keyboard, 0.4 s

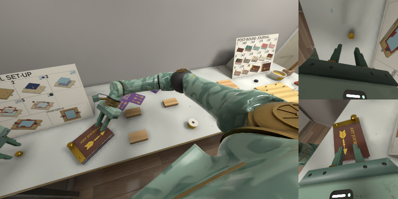R -240 477 261, -47 65 -60, -79 0 61, 30. L -565 466 146, -4 100 4, -6 -4 100, 39. Base. Head -34 47. Camera 538, 0 73 68, 100 0 0

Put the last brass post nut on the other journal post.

L> a12 f9 w8 k2 q10 l2
